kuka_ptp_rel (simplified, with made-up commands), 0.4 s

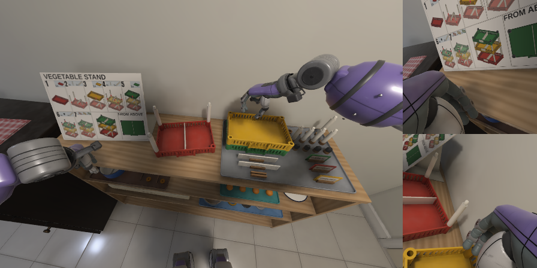R joints 77 65 -64 106 82 -55 -3, 491 -223 186, 5 4 -100, 76 65 6, 37, tips 14 20 124, 24 73 126, 6 73 125, -10 40 66. L joints 52 84 -64 135 31 -81 101, 350 352 99, 0 0 -100, -76 -65 0, 27, tips 15 -26 124, 24 -68 125, 6 -67 125, -10 -41 66. Torso joints 517. Base. Head -4 50. Camera 107 -6 528, 64 -5 -76, -7 -100 0

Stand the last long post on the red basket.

R: PTP_REL {A1 -5.11, A2 14.62, A3 1.71, A4 4.68, A5 1.83, A6 5.36, A7 3.35}
R: GRIP(37.1)
L: PTP_REL {A1 0.01, A2 -0.02, A3 0.01, A4 0.03, A5 -0.01, A6 -0.06, A7 0.01}
L: GRIP(27.1)
